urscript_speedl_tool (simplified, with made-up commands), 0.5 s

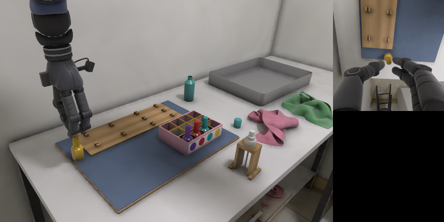R -232 373 597, 5 100 -4, 69 -6 -72, 19, tips 0 -21 177, 15 20 178, -15 20 178. Camera 486, 1 48 88, 100 -3 0

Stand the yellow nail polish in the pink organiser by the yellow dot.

speedl(in_tool([-0.004, -0.003, 0.007, 0.00, -0.01, 0.00]), a=5)
rq_move(223)
set_thumb([0.000, 0.000, 0.000])
set_index([0.000, 0.000, 0.000])
set_middle([0.000, 0.000, 0.000])
